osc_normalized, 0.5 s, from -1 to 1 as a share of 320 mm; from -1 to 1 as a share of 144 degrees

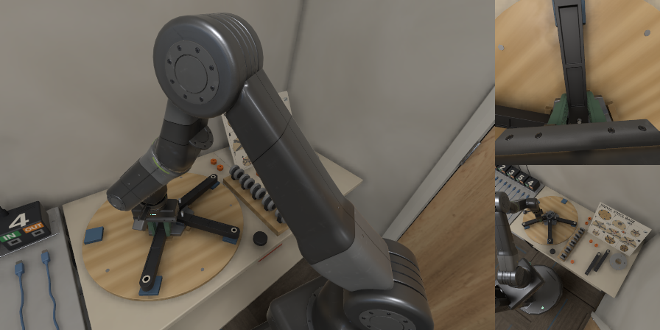R 479 320 49, 0 0 -100, 38 92 0, 29. Base. Camera 14 311 641, 69 -39 -61, -43 -90 9

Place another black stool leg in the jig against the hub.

[0.001, -0.001, -0.039, 0.000, 0.000, 0.000, 0.72, 0.000, 0.000, 0.000]
